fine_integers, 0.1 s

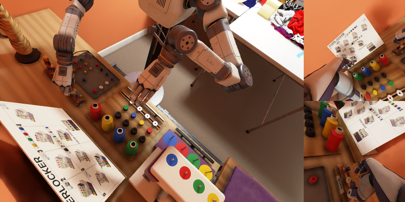R 633 -35 828, 0 0 -100, 77 64 0, 15, tips 17 26 106, 17 68 107, 6 43 71, -10 42 62, -21 39 57. L 500 291 1073, 0 0 -100, -100 0 0, 96, tips 15 12 123, 21 -106 124, 4 -106 125, -13 -107 122, -28 -104 102. Base. Camera 790 448 1550, -50 -19 -85, -65 73 22
63270,-3456,82757,13342,28430,46,1498,1731,2555,10648,1718,6775,10732,624,4330,7112,-977,4164,6156,-2120,3926,5693,50034,29056,107347,22219,-22199,-10,9600,1502,1197,12309,2111,-10565,12424,398,-10619,12530,-1255,-10691,12154,-2815,-10436,10223,0,0,0

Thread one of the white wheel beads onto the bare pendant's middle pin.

63269,-3453,83057,13345,28436,70,1494,1683,2574,10638,1739,6757,10778,624,4335,7355,-977,4164,6330,-2125,3889,5931,50036,29035,107358,22219,-22200,-10,9600,1501,1195,12309,2112,-10563,12424,398,-10617,12531,-1256,-10692,12153,-2816,-10435,10223,0,5,-1
